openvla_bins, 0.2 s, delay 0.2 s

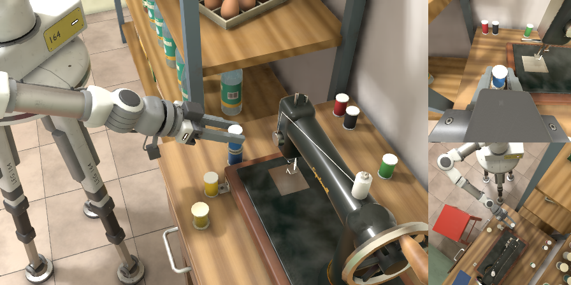R 43 -21 984, 85 15 51, 28 70 -66, 28. Camera 801, -3 -68 -73

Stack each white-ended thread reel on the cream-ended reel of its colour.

128 128 128 127 127 128 162
